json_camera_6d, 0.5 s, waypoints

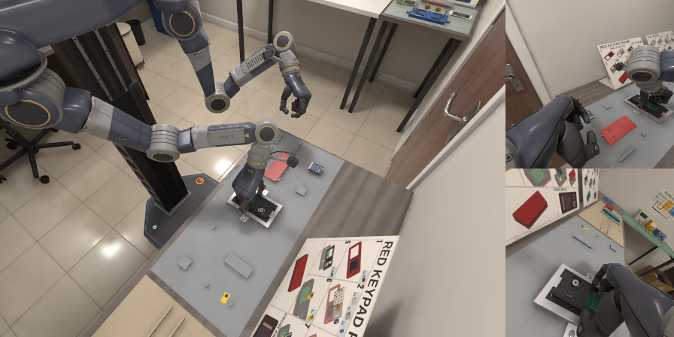R 2 106 799, 9 61 79, -59 67 -45, 30, tips 17 16 108, 16 78 109, 7 43 71, -10 40 63, -21 39 57. L 123 -174 847, -23 87 43, -66 -47 59, 6, tips 18 -32 106, 18 -62 108, 6 -43 74, -10 -40 66, -21 -39 59. Base. Camera 736, -2 -57 -82
{"right": {"position": [0.002, 0.106, 0.799], "rotation": [0.802, 0.424, -0.420, -0.590, 0.668, -0.453], "gripper": 0.030, "thumb": [0.017, 0.016, 0.108], "index": [0.016, 0.078, 0.109], "middle": [0.007, 0.043, 0.071], "ring": [-0.010, 0.040, 0.063], "little": [-0.021, 0.039, 0.057]}, "left": {"position": [0.123, -0.174, 0.847], "rotation": [-0.714, 0.152, -0.684, -0.662, -0.465, 0.587], "gripper": 0.006, "thumb": [0.018, -0.032, 0.106], "index": [0.018, -0.062, 0.108], "middle": [0.006, -0.043, 0.074], "ring": [-0.010, -0.040, 0.066], "little": [-0.021, -0.039, 0.059]}, "base": [0.000, 0.000, 0.000]}

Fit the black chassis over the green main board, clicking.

{"right": {"position": [0.003, 0.105, 0.796], "rotation": [0.802, 0.424, -0.420, -0.590, 0.668, -0.453], "gripper": 0.015, "thumb": [0.016, 0.021, 0.107], "index": [0.017, 0.073, 0.106], "middle": [0.007, 0.044, 0.071], "ring": [-0.010, 0.040, 0.063], "little": [-0.021, 0.040, 0.058]}, "left": {"position": [0.123, -0.173, 0.847], "rotation": [-0.714, 0.152, -0.684, -0.662, -0.465, 0.588], "gripper": 0.006, "thumb": [0.018, -0.032, 0.106], "index": [0.018, -0.062, 0.107], "middle": [0.006, -0.043, 0.075], "ring": [-0.010, -0.040, 0.066], "little": [-0.021, -0.039, 0.059]}, "base": [0.000, 0.000, 0.000]}
